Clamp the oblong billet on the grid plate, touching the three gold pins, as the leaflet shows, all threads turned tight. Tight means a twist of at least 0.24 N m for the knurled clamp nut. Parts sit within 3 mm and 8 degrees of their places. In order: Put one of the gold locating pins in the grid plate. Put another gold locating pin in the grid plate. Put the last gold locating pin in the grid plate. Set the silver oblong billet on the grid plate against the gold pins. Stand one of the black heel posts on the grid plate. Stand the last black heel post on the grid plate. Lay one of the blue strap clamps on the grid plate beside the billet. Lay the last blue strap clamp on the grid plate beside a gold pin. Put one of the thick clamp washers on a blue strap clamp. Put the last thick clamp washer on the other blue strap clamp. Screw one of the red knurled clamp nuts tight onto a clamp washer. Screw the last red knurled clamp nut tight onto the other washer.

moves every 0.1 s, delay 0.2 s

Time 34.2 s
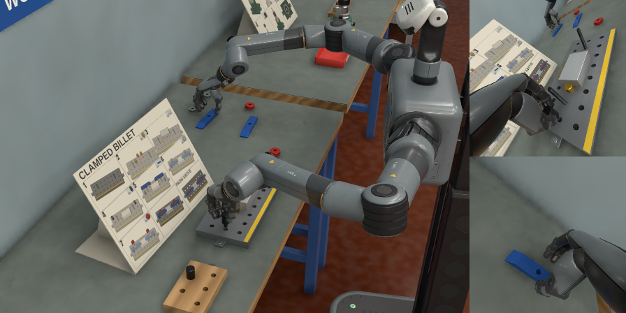C535 R477785736501600501411500545046t517516623i526578625m506578625r485578621e585720740 L493778580498600505549505413013t517467623i525438625m506438624r487443620e575712504

L500500500i499509497
Lt502483494i499511496m500507497
L500500500t502480493i499512496
Lt503479492i499513496m500508497
L500501500499500499500
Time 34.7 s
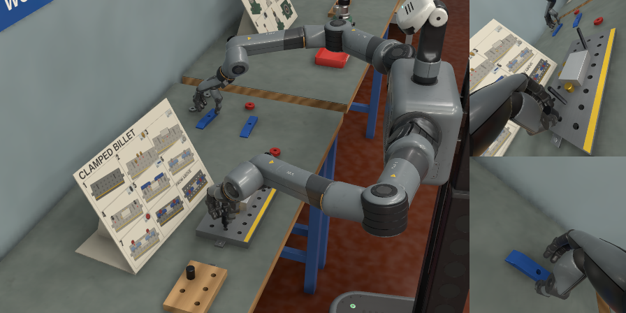C535 R477785736501600501411500545046t517516623i526578625m506578625r485578621e585720740 L493778579498600505549505413013t517468623i525438624m506438624r487443620e574712504

L499504501497500497500
L498507501496500497500t503480493i499513495
L498508500
L500509500t503482494i499512496
L501510500t502483494i499511496
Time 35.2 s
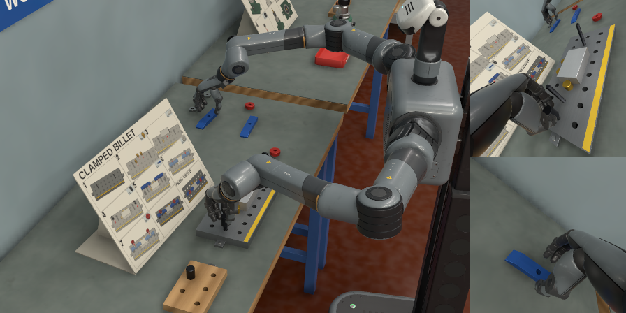C535 R477785736501600501411500545046t517516623i526578625m506578625r485578621e585720740 L493780580502600501549500413013t517467623i525438624m506438624r487443620e572715505

L501509500m500507496
Lt502484495m500507497
Li499510497
Lt503480493i499512496m500508497
hold
Lt501489497i500506498m500504498
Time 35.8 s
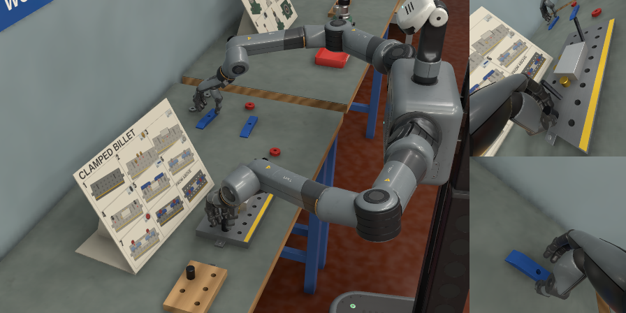C535 R477785736501600501411500545046t517516623i526578625m506578625r485578621e585720740 L493784580501600501549500413013t517468623i525438624m506438624r487443620e572716505

L500500500t500501500i500501500m500501500
L500499500i500499500m500499500r500499500
Lt500502500i500498500m500498500r500498500
L500495500t500502500i500498500m500497500r500497500
L500487500t500502500i500497500m500497500r500496500
L497479494500501500500t500509500i501492500m500492500r499490500
L493472484500504500500t500509500i501492500m500492500r499490500
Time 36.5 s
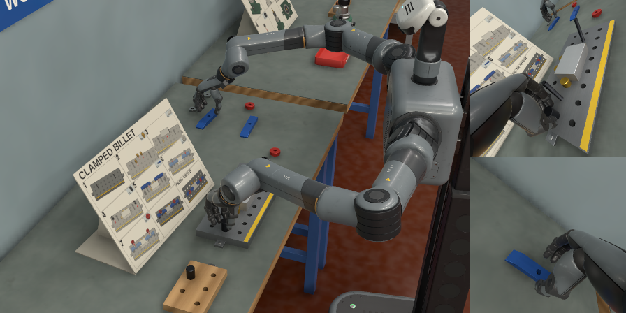C535 R477785736501600501411500545046t517516623i526578625m506578625r485578621e585720740 L493782580502600501549500413019t517471623i525435625m506435624r486441620e572716505

L488473472500507500500r499489500
L482483461500509500500i500497500
R500500499 L479491455500510500500e493502503
L478495454500510500500
L478495454500510500500
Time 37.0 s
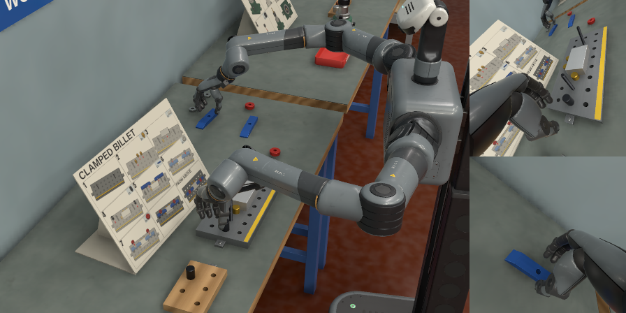C535 R477785736501600501411500545046t517516623i526578625m506578625r485578621e585720740 L486771566501600501538501408036t516480623i526427625m506427624r485428621e573713505

L478496453499511500500r500499500
L480502456499510500500
L481511459499509500500
L486517471499506500500
L494519487499503500500
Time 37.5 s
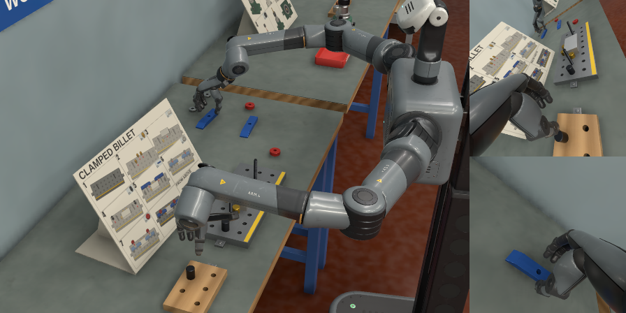C535 R477785736501600501411500545046t517516623i526578625m506578625r485578621e585720740 L474770541501600501520501402037t516480623i526427625m506427624r485426621e564719509

L499514497
L500506499
hold
L500500500
hold
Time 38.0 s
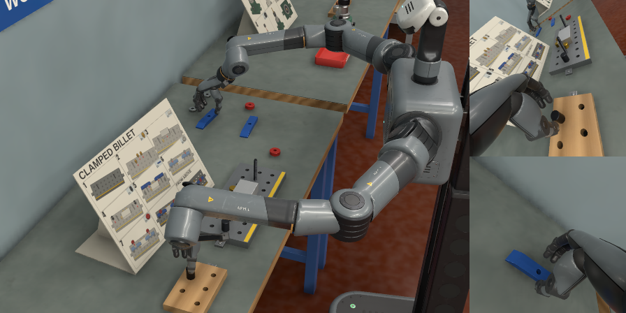C535 R477785736501600501411500545046t517516623i526578625m506578625r485578621e585720740 L472777535501600501515500401037t516480623i526427625m506427624r485426621e559724513

L500505501t500495500i500505500m500505500r500505500
L500513501t500489500i499511500m500510500r501510500
L500518501t500489500i499511500m500511500r501511500
L500517500t501498500i500501500m500501500r501506500
L500512500t502487497i499507498m500503499r500505500
L500506500t500502500i500501500m500503500
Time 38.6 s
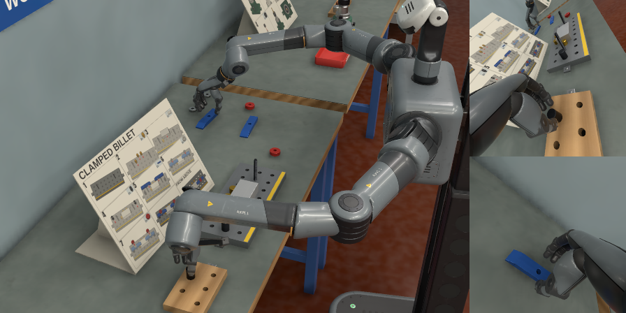C535 R477785736501600501411500545046t517516623i526578625m506578625r485578621e585720740 L472782536501600500515500401020t516472623i525435625m506435624r486434621e559726514

Lt501489497i499509498m500505499r500505500e501497499
Lt502477492i499515495m500507498
L500496500t503471488i499517494m500507497
L500488500t503478492i499513496m500505498
L502476505t504478492i499515495m500508497r500502500
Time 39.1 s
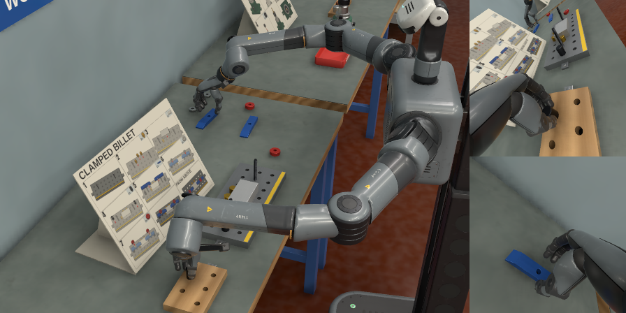C535 R477785736501600501411500545046t517516623i526578625m506578625r485578621e585720740 L472785536501600500516500401014t517468623i525438624m506438624r486441621e558726514

L506464513500500501500t504480493i499515495
L511462525t503481493i499514495e511479490
L516469536
L519477543501500500500t504479492i499515495
L520483546
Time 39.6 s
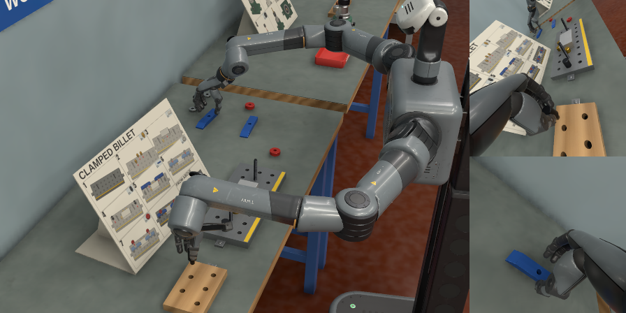C535 R477785736501600501411500545046t517516623i526578625m506578625r485578621e585721740 L474771541500600500516500401013t516467622i525438625m506437624r487443621e562720511

L520486548
L520487548
L520487548502500500500t503481493i499514495
L521487549t503482493
L521488548t503482494i499513495m500507497e497495502
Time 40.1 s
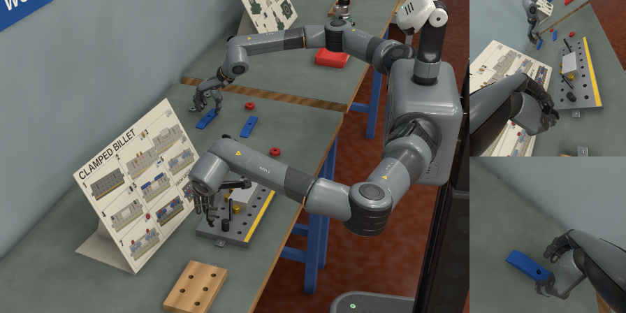C535 R477785736501600501411500545046t517516623i526578625m506578625r485578621e585721740 L485762566500600501516501401013t517467622i525438625m506437624r487444621e567715508

L520488548501500500500t503483494e492496505
L520488548
L521489548
L521490548502500500500t503481493i499513495
L521493549
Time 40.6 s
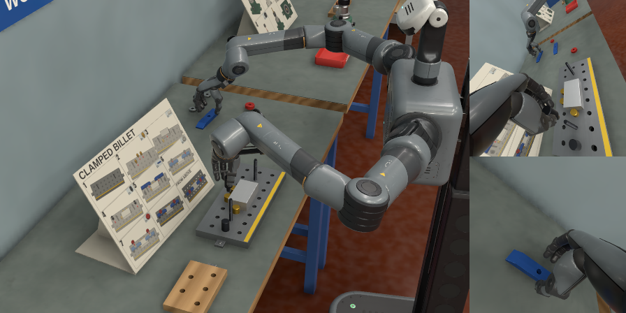C535 R477785736501600501411500545046t517516623i526578625m506578625r485578621e585721740 L496755593500600502516502401013t517467623i525438625m506437624r487444621e564713509

L520495549
L520497549t504480493i499514495m500508497
L520503549501500501500e478507521
L520508548502500501500e479508522
L519516544e480514524
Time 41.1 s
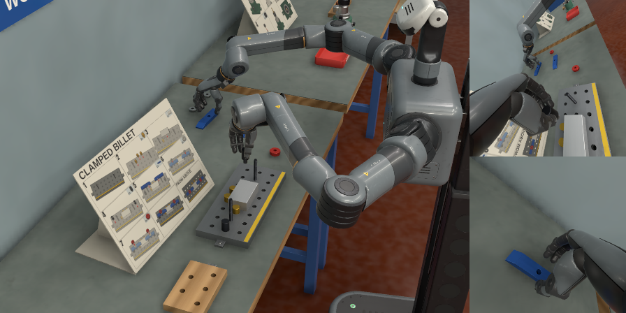C535 R477785736501600501411500545046t517516623i526578625m506578625r485578621e585721740 L508752620501600503516503401013t517467623i525438624m506437624r487444621e553717518

L517528540e482518524
L512538530501500500500
L507544518
L503542507
L501531501
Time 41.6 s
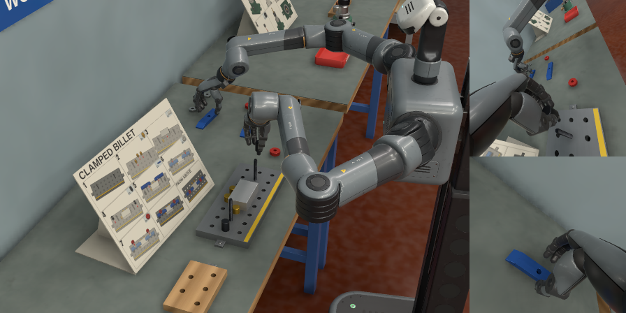C535 R477785736501600501411500545046t517516623i526578625m506578625r485578621e585720740 L518763643500600505515505401013t517467623i525438624m506438624r487444621e543725530

L500518499
L499507499
L500502499
hold
hold
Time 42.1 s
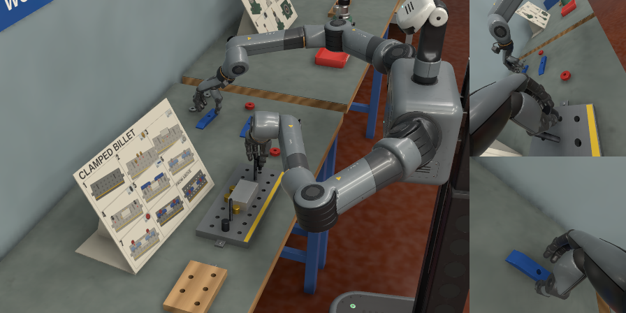C535 R477785736501600501411500545046t517516623i526578625m506578625r485578621e585720740 L519777645500600505515505401013t517467623i525438624m506438624r487444621e544732531

L499503500498500499500
L499507501496500499500
L500509502
L500509501
L500510499
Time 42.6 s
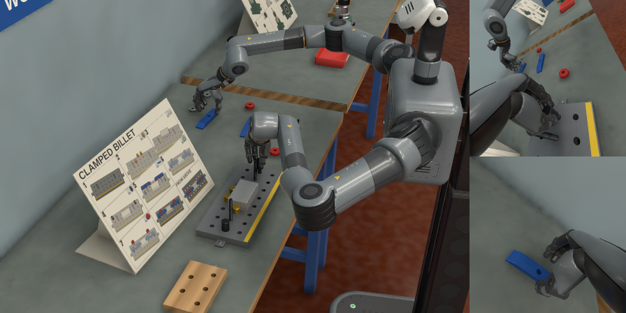C535 R477785736501600501411500545046t517516623i526578625m506578625r485578621e585720740 L519780645501600502515502401013t517467623i525438624m506438624r487444621e543733533

L500510499
L500507500
hold
hold
R500507500t500503500i500498500m500497500r500497500 Lt502485495i499510497m500506498
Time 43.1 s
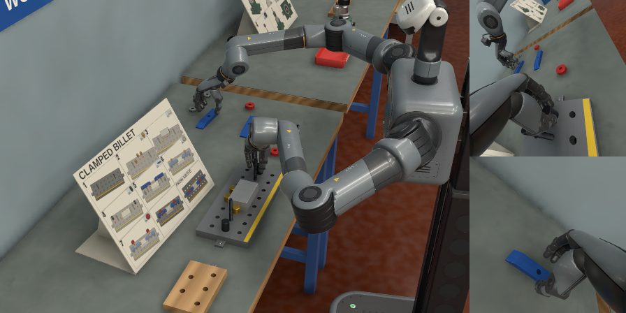C535 R477785736501600501411500545046t517516623i526578625m506578625r485578621e585720740 L518784645501600502515502401013t518467623i525438624m506438624r487444621e543735533

R500514499t500508500i499492500m500492500r501492500 L500500500t500495499i500504499m500502499
R500515499500501501500t500512500i499488500m500488500r501488500 L500499500t500501500i500499500m500499500r500499500
R500512500t500511500i499488500m500489500r501489500 L500498500t500501500i500499500m500499500r500498500
R500506500500500500500t500502500i500499500m500499500r500495500 L500492500t500502500i500498500m500498500r500497500
Rt501512497i500495498m500498498r500498499 L500484499t500502500i500498500m500498500r500497500
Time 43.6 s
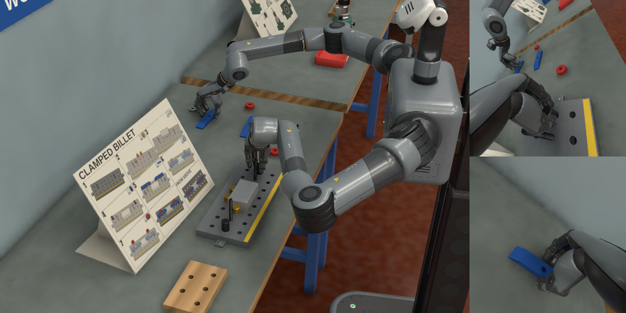C535 R477790735500600501411500546029t517524623i526569625m506569625r485569621e584722740 L518784645501600502515502401016t517469623i525437625m506436624r487443621e543735533

Rt503526491i499488496m500495497r500496499 L500471497t500506500i501494500m500494500r499493500
Rt504534487i499482494m500491497r500495498 L499461493t500512500i501489500m500489500r499485500
R501492498 L497458484t500513500i501488500m500488500
R503483494t503533487i498480494m500489497r500495499 L495461474r499489500e509472482
R508474479i498480493 L492468464r499493500e515475478
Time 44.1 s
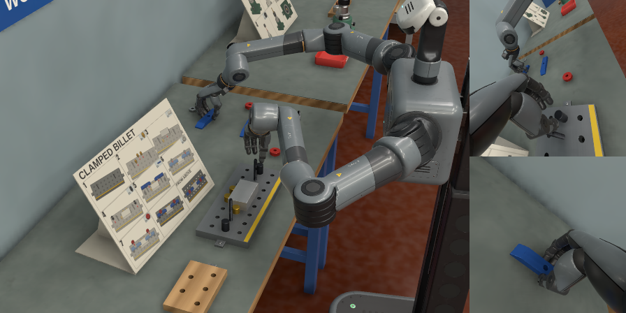C535 R477791735501600501411500546022t517528623i525567624m506567624r486566621e584723739 L518770642501600502515502401033t517477623i526428625m506428625r486432621e543729532

R514470464500499500500 L491474458499500500500e520480475
R518474454500498500500t504531487i498481493 L491481453e524482474
R520480451t503528489i499483494m500491497 L490487452e527483475
R520484449500499500500t503526490i499484495m500492497 L488491452499501500500
R520484450500498500500t502525491i499485495 L488494452
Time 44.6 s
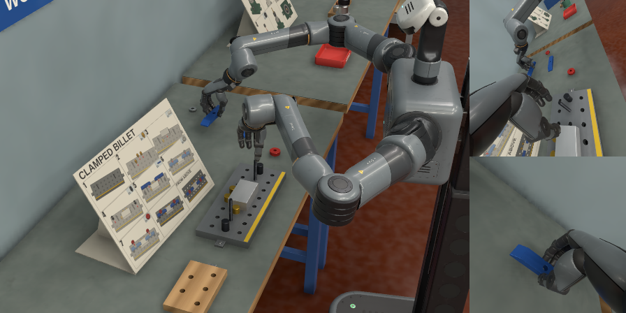C535 R483779719500600501410500544022t517528623i525566624m506566624r486566621e587717741 L513755621500600501516501401046t517484623i526422625m506422625r485422621e552717519

R520484449t502524492i499486496 L489496453
R521484449500498499500t502523492m500493498 L491497457
R521484449r500496499 L493498468499500500500
R520485450499498499500 L495500479
R519485451t502522493i499487496 L497500490
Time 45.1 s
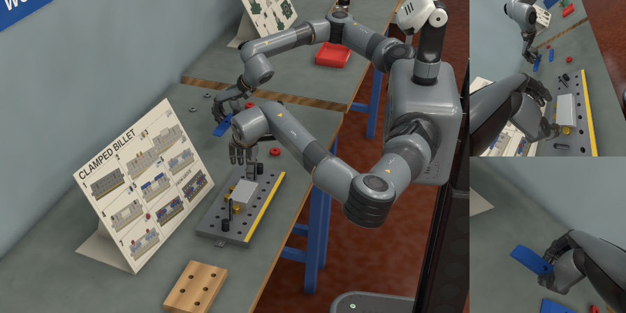C535 R494771691500600501409499542022t517528623i525567625m506566624r486566621e584713740 L506752597500600501515501401046t517484623i526422625m506422625r485422621e567710508

R520485450500498500500
R520484449
R520484449500499500500 L501500500
R520484449500498499500
R520486451
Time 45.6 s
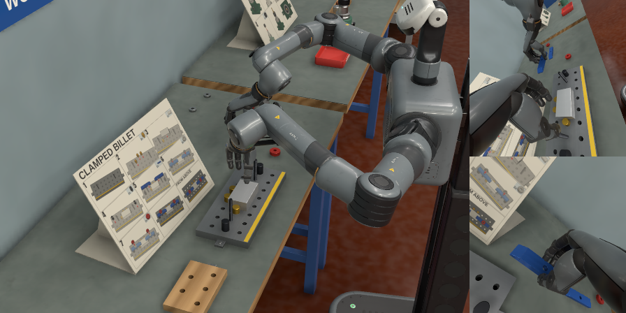C535 R504764663500600501408499540022t517528623i525567625m506566624r486566621e574711732 L505752593500600500515500401046t517484623i526422625m506422625r485422621e569708507

R519494452499499500500
R518503457499498500500t502523492i499486495m500493497
R511511474
R504515490
R501511499t502526491i499485496
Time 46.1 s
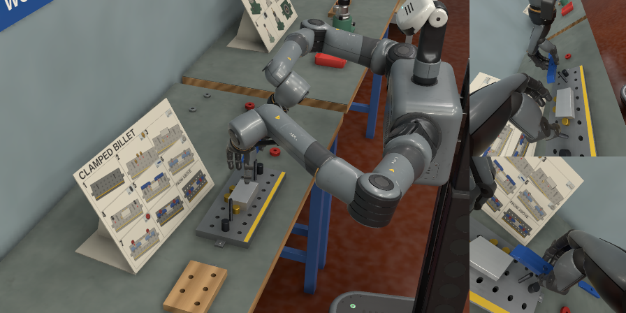C535 R513761638500600501407500537022t517527623i525566624m506566624r486566621e561710716 L505752593500600500515500401046t517484623i526422625m506422625r485422621e569708507

Rt502528490i499484495m500492497r500496499
hold
Rt502527490
Rt502526491i499485495
hold
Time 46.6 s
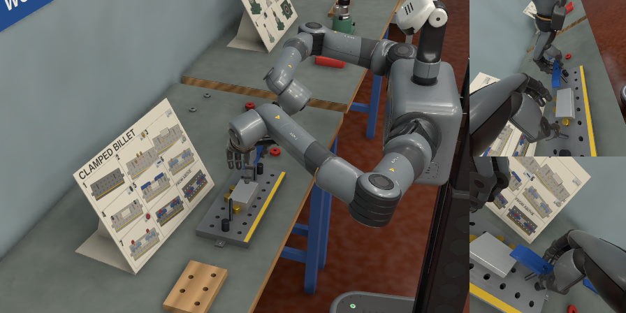C535 R514765637500600500407500537022t517528623i525566625m506566624r486566621e560712714 L505752593500600500515500401046t517484623i526422625m506422625r485422621e569708507

R500501501500499502500
R501504501500498505500t502525491i499486495m500493497
R501507501500498505500
R501510500500499503500t502524492m500493498
R501514500t502525492
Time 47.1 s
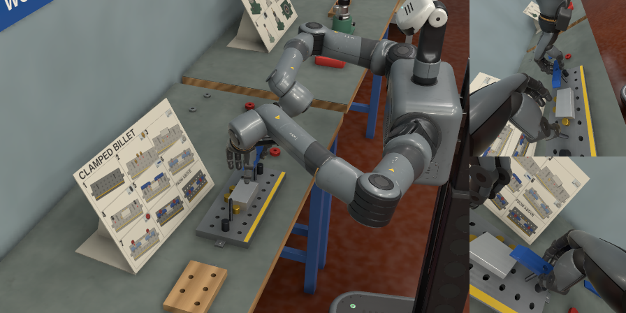C535 R514767637496600501406496535022t517527623i525566624m506566624r486566621e560712715 L505752593500600500515500401046t517484623i526422625m506422625r485422621e569708507

R500519500t502526491
R500520500i499485495
R501517500
R501511500
Rt502525491i499486495
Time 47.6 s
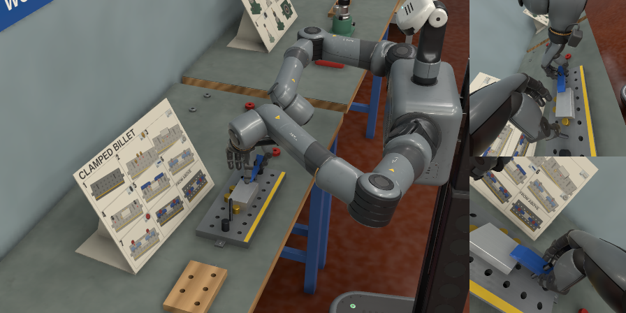C535 R514776637495600501406495534022t517527623i525566624m506566624r486566621e560716715 L505752593500600500515500401046t517484623i526422625m506422625r485422621e569708507

hold
hold
R500501500t501519494i499490497m500495498r500497499
R500500500t500506498i500496499m500498499r500499500
R500499500t500499500i500501500m500501500r500501500
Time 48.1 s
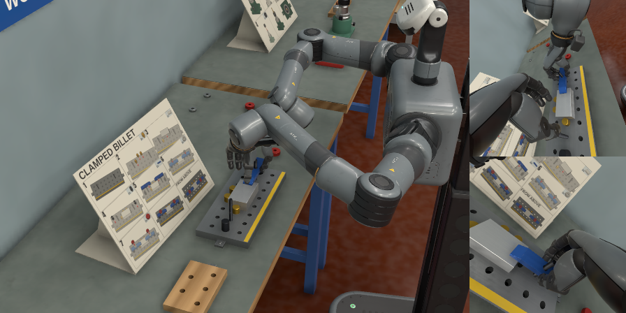C535 R514778637494600501406494534022t517527623i525566624m506566624r486566621e560717715 L505752593500600500515500401046t517484623i526422625m506422625r485422621e569708507

R500498500t500499500i500501500m500501500r500501500
R500491500t500499500i500502500m500502500r500502500
R501483502t500498500i500502500m500502500r500503500 L500500501
R501477515500502500500t500494500i501506500m500506500r499507500 L501501507500498500500
R500474530501504500500t500493500m500506500r499507500 L501503517500496500500
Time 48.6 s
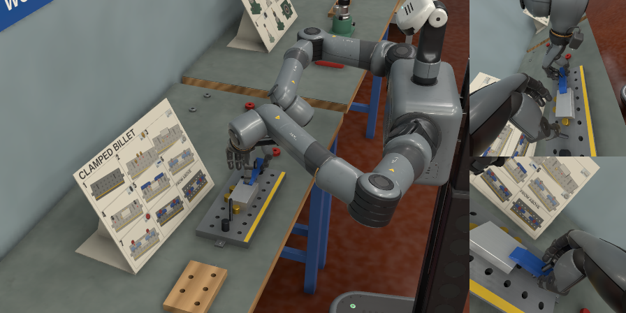C535 R514776637494600501406495534027t517525623i525568624m506568624r486568621e560717715 L505752593500600500515500401046t517484623i526422625m506422625r485422621e569708507

R500480543500505499500t500495500m500505500 L501506532500492500500
R501489550500506499500i500502500 L502508544500489500500e477510513
R501493552500507499500 L502509551500487500500
R501494552500507499500 L502509553500487501500
R501495552500506499500 L502509553501487501500
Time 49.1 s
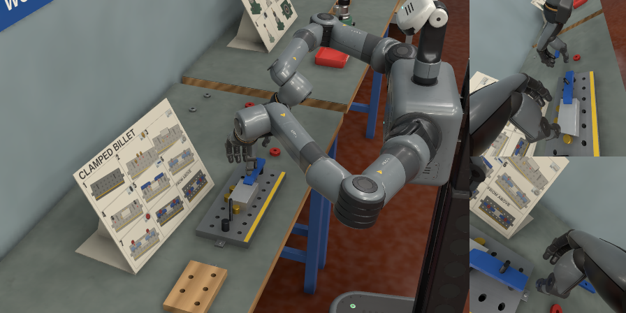C535 R514766657495600501410495542039t517519623i526574624m506575624r485575621e570710727 L506755609501600500528500404046t517484623i526422625m506422625r485422621e563712510

R501494552500506499500 L502509552501487501500
R501494552500507499500 L503509552500487501500
R501494552500507499500 L503509553500486501500
R500494552500507500500 L502509553501486501500
R500494552500507500500 L502510553501487501500
